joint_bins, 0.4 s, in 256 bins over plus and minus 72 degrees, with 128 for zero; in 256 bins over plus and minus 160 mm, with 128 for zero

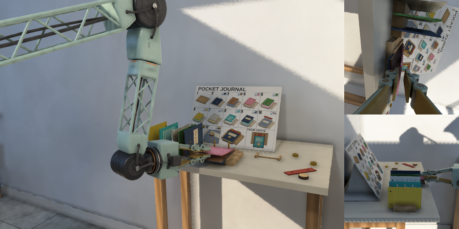R joints 18 70 126 2 -98 -92, 859 -281 55, 93 -34 -13, 14 0 99, 13. Torso joints 157. Base. Camera -139 -732 423, 85 50 -19, 50 -87 -4

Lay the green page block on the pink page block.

129 128 130 127 126 128 19 128 128 128 128
